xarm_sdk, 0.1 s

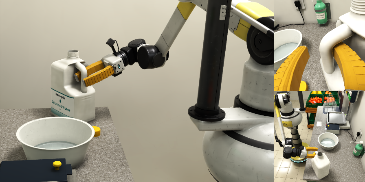R 573 447 178, -33 88 -35, 94 35 -1, 47. Camera -914 561 671, 92 -20 -33, -20 -98 5
arm.set_servo_cartesian([573.3, 447.4, 177.7, -179.0, -69.4, 109.3])
arm.set_gripper_position(357)

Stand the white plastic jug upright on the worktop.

arm.set_servo_cartesian([574.4, 434.5, 179.7, -179.0, -69.4, 110.8])
arm.set_gripper_position(354)
